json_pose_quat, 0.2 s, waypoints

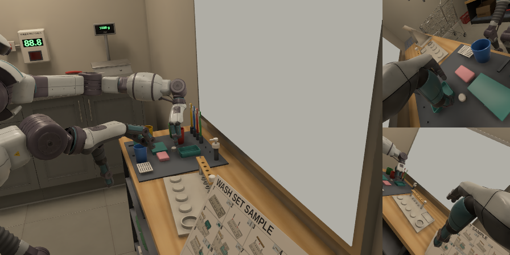R 568 -373 348, 39 25 -89, 75 46 47, 119, tips 21 -14 152, 30 130 154, 6 130 155. L 776 357 86, 1 -1 -100, 18 98 -1, 35, tips 22 -19 153, 22 -94 154, 9 -54 93. Base. Camera 613 -1239 762, 14 92 -36, 98 -17 -5
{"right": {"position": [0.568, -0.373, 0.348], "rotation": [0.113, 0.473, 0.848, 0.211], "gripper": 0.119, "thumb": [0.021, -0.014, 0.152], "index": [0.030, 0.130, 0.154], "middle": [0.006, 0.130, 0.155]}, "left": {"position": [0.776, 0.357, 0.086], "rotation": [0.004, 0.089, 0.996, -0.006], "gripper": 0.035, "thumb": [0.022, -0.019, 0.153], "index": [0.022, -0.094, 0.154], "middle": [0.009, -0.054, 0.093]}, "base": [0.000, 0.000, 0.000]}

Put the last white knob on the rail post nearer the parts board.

{"right": {"position": [0.568, -0.373, 0.349], "rotation": [0.111, 0.473, 0.848, 0.211]}, "left": {"position": [0.785, 0.384, 0.078], "rotation": [0.001, 0.117, 0.993, 0.000], "gripper": 0.022, "thumb": [0.022, -0.030, 0.152], "index": [0.023, -0.081, 0.153], "middle": [0.009, -0.054, 0.091]}}
